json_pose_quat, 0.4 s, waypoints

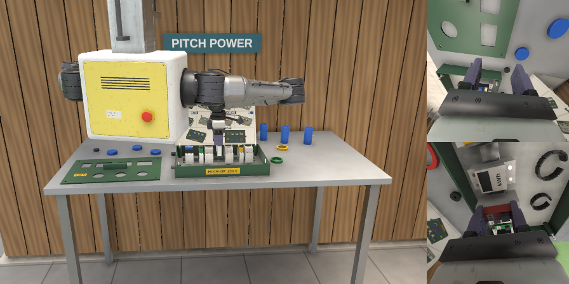R 393 -202 103, 0 0 -100, -97 -25 0, 45. L 339 120 158, 0 0 -100, 97 25 0, 58. Base. Camera -1077 -449 614, 93 17 -33, 18 -98 0
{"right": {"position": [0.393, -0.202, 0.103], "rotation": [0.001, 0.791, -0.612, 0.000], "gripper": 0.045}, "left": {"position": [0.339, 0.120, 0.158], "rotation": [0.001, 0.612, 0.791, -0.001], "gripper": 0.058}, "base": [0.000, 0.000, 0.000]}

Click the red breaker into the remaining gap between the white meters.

{"right": {"position": [0.395, -0.208, 0.094], "rotation": [0.001, 0.790, -0.613, 0.000], "gripper": 0.035}, "left": {"position": [0.340, 0.120, 0.158], "rotation": [0.000, 0.612, 0.791, -0.001]}}
